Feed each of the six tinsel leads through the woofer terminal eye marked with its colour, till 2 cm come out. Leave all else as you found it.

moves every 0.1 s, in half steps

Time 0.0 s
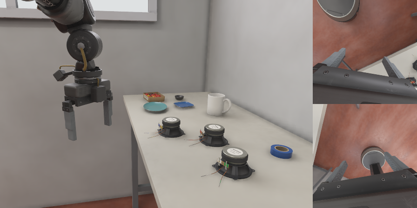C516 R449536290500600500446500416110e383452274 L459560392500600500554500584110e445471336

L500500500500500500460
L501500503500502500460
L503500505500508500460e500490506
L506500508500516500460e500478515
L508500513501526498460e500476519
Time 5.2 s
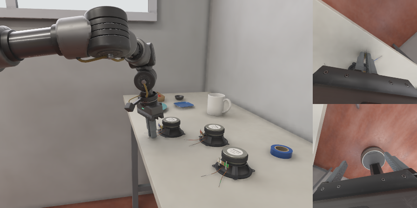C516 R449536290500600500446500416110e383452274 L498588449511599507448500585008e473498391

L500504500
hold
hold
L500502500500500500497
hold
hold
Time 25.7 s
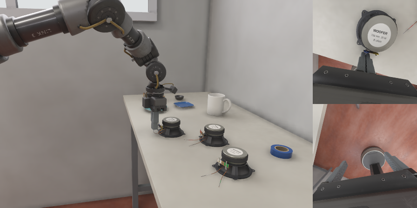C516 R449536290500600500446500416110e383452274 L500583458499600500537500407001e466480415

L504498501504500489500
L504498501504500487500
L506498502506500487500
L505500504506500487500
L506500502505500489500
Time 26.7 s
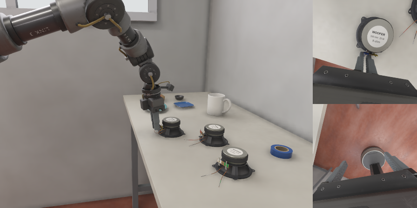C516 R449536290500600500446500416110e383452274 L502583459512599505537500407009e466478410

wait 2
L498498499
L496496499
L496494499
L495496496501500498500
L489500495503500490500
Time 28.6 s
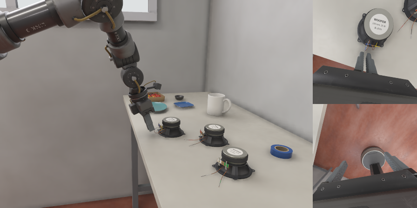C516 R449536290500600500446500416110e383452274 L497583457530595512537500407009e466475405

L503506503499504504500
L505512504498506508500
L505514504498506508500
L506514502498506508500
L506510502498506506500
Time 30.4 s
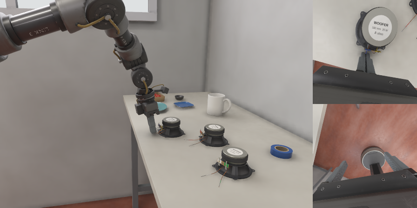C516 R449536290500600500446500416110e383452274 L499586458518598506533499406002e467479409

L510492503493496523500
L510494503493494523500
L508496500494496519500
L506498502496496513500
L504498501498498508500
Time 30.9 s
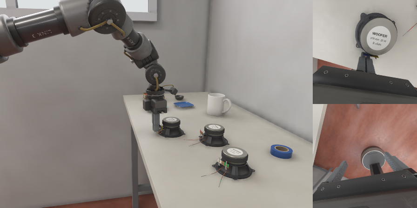C516 R449536290500600500446500416110e383452274 L501585458502600501536500407002e466482415

L500498500499498504508
hold
hold
hold
L500498500501500498500
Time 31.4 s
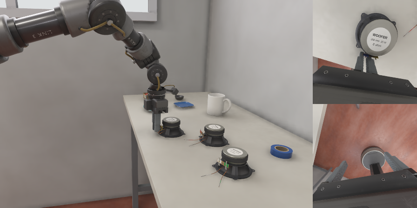C516 R449536290500600500446500416110e383452274 L502585459500600500537500407009e466482416

L500494500502500494500
L498490499503500490500
L494486498505500485500
L492486498508500480500
L489492495510500474500
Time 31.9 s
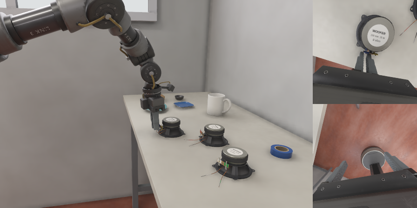C516 R449536290500600500446500416110e383452274 L501583458509600503537500407009e466478412

L483498493511500470500
L480504492511500472500
L481504494512500476500
L487504496507500485500
L492502498503500490500
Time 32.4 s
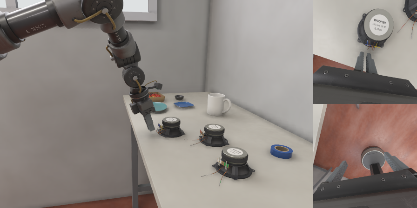C516 R449536290500600500446500416110e383452274 L497583457530595512537500407009e466475404

hold
hold
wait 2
R498496499 L500494500
R500484500e500486500 L500484500e497482501
R500468500e500468500 L500468500e497466501
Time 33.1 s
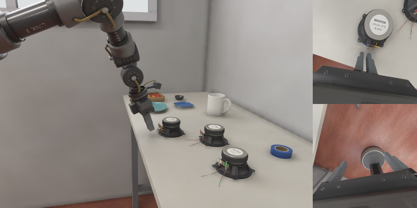C516 R449536290500600500446500416110e383451274 L497583457531594512537500407009e466474404

R500452500e499454502 L499452497e498450499
R498442499e497448503 L498440499e497444497
R498444499e497450501 L498444499e499448497
R498448499e498452499 L500448500e498450499
R500454500e500454500 L500454500e500454500
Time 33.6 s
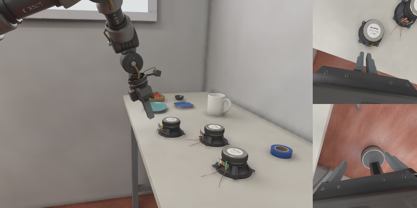C516 R449523290500600500446500416110e383440274 L497570457531594512537500407009e465462404

R500454500e500454500 L500454500e500452500
R500456500e500454500 L500456500e500456500
R498458499e501456498 L500456500e500456500
R498466499e503460497 L500464500e504462501
R500480500e504472495 L500480500e504476501
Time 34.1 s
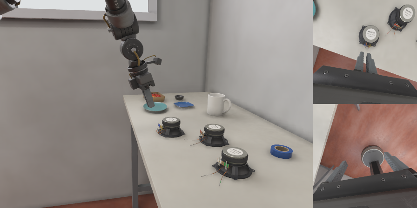C516 R449512290500600500446500416110e383429274 L497560457531594512537500407009e465452404

Le504492501
L500500500
hold
hold
hold
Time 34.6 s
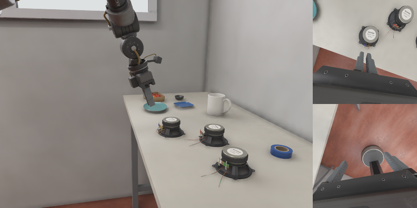C516 R449512290500600500446500416110e383428274 L497559457531594512537500407009e466451405

hold
L501498498502504501500
L504498499504510501500
L506498500506518502500
L510496501508528502500
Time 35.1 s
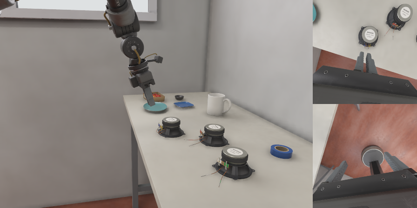C516 R449512290500600500446500416110e383428274 L497559457531594512533501406009e466451404

L513496500511536504500e503506497
L515494500513544504500e504508495
L520494498517552505500e504510493
L521494498520560504500e505512489
L524494497522568505500e507516492
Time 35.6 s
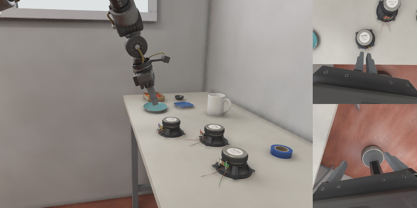C516 R449512290500600500446500416110e383428274 L502558457532594511494514401009e467453402

L525494495523574507500e508518488
L525494493525580508500e509520486
L526494491527586508500e509520486
L526494489529590509500e508522488
L527496487529594509500e507520485
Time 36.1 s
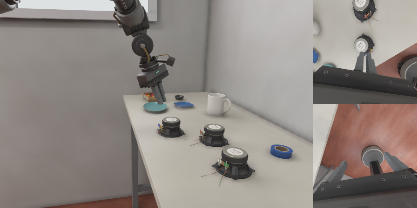C516 R449511290500600500446500416110e383428274 L508557455532594510434530431009e469458399

L526496485529598509500e509526486
L524498482529600509500e508524488
L523500480529598509500e507522485
L522502477528598511500e507524485
L517502478528598511500e507526485
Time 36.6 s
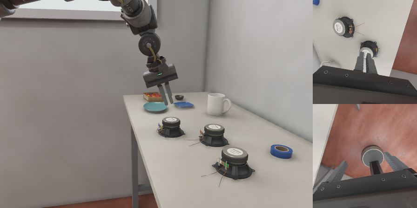C516 R449512290500600500446500416110e383428274 L513556451531595507405532500009e471464396

L515502478526596510500e507528485
L513504477524592510500e506526487
L512504476522588509500e505524489
L510506476520584508500e505522491
L507506477518578508500e504520489
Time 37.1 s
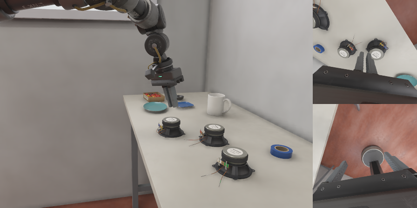C516 R449511290500600500446500416110e383428274 L517558446527596503437515576009e472470392

L505506478517572507500e503516490
L502506482512564508500
L503506484510556507500
L502506486509546505500
L502504488507538504500
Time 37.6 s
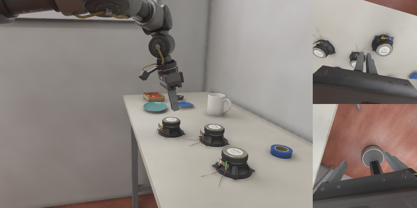C516 R449511290500600500446500416110e383428274 L518559442522597501479503598009e473474391

L501502490506528502500
L499502496504518501500
hold
L498500499
hold
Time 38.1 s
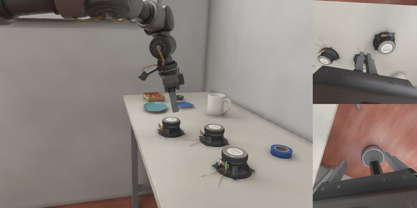C516 R449511290500600500446500416110e383428274 L518560440521598501496500600009e473476390

hold
L501498498500502500500
R499504497 L501504498
R498516499e500516500 L500516500e499510504
R498534499e500534500 L497534501e499526504
R500552500e500550500 L498550499e499544502
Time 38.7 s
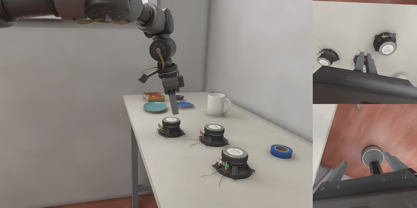C516 R449513290500600500446500416110e383431273 L518562440521598501497500600009e473478390

R500560500e503556497 L500560500e500558500
R500558500e503554497 L502558501e502558501
R500550500e501548498 L500550500e499550502
R500544500e499546502 L500544500e500544500
R498546499e500546500 L498544499e500546500
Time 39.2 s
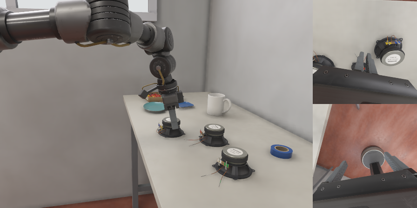C516 R449528290500600500446500416110e384443273 L518576440521598501497500600009e473490390

R498544499e500546500 L498542499e500546500
R501538498e497542501 L501536498e500540500
R501522498e496530505 L501522498e498526499
R500508500 L500508500
hold
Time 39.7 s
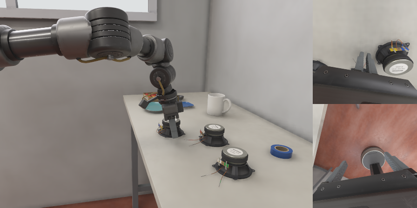C516 R449535290500600500446500416110e383451274 L518583440521598501497500600009e473498390

hold
hold
hold
L503502499499496502500
L503500499499494502500
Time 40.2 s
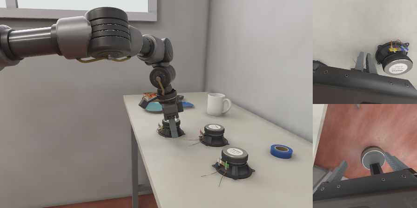C516 R449535290500600500446500416110e383451274 L518583440521598501496500600009e473498390

L508500496499490502500
L512502495499486502491
L517504493499482502500
L519504491499478504500
L522502490497474503500
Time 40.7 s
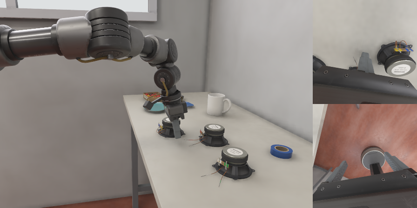C516 R449535290500600500446500416110e383451274 L521584439518598502484500599000e473498391

L524502491499472504500
L526504491499472504500
L526504489499472504510
L526504489499472504509
L526502489499472502500
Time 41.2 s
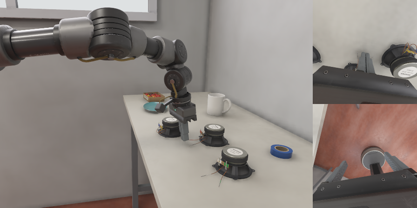C516 R449535290500600500446500416110e383451274 L527585436514599505462501592008e473499394

L524502491499472502500
L521502492499474502500
L519502493499480502500
L516502495499484502500
L509502497499488502500
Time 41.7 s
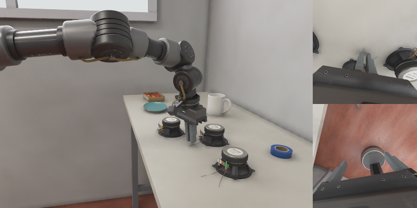C516 R449535290500600500446500416110e383451274 L533585435511599507445500583008e473500399

L507502498500492500500
L503500499500496500500
L501500498500498500500
hold
hold
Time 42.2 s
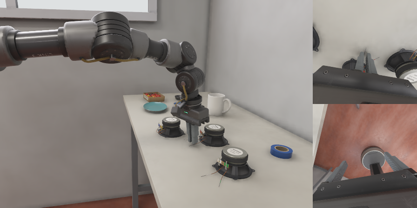C516 R449535290500600500446500416110e383451274 L533586434510599507441500581008e473500401

hold
L501502498
L501504498
L503508499
L503510499
L501510498
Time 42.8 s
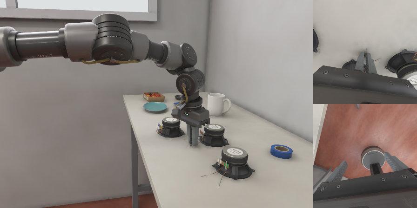C516 R449535290500600500446500416110e383451274 L534587434510599507441500581008e473502401

L501508498
L500504500501500498500
L500502500501500498497
hold
hold
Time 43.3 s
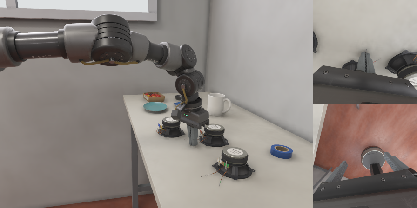C516 R449535290500600500446500416110e383451274 L534588434511599508441500581001e473502400

hold
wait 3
L503498499500492500500
L506494500498484499500
L508488500496472499500
L510486503495462496500
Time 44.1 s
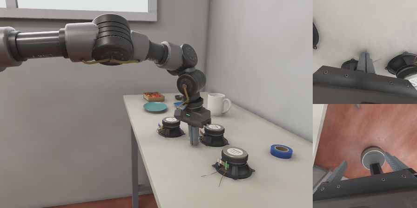C516 R449535290500600500446500416110e383451274 L535587434510599508434501575001e473501402

L508486500495450494500
L506488502494440494500
L506490500492426493500e495472509
L506492502488414492500
L504492499486404491500
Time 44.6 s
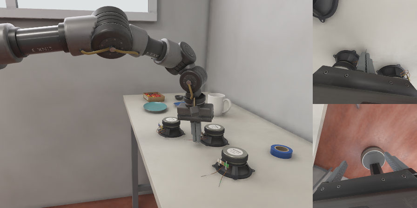C516 R449535290500600500446500416110e383451274 L537585434511599507405508531001e472496404

L504492499486398491500
L503494499486396491500e498488508
L502498501486398491500
L500500500484398491500e500498500
L500500500483394493500
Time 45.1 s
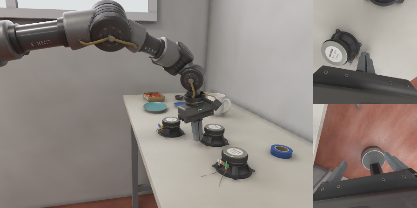C516 R449535290500600500446500416110e383451274 L538584434513599505416514448001e471493406

L498500499483390493500e500498500
L500500500481384494500e499502502
L498500499481390494500e500502500
L500502500483402495500e499500502
L500502500487426496500
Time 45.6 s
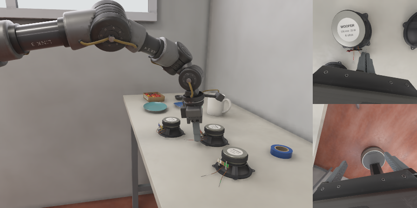C516 R449535290500600500446500416110e383451274 L537584434515599503488505401001e471493406

L500500500490446497500e501504498
L498500499494470498500
L499500497498486499500
hold
hold
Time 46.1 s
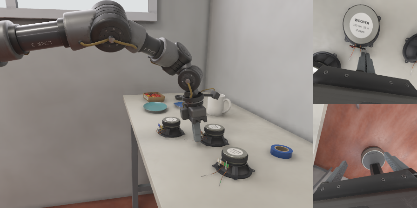C516 R449535290500600500446500416110e383451274 L537584434515599502514500401001e471493406

L500498500
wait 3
L499500504
L498500506
L497500510
L496498511
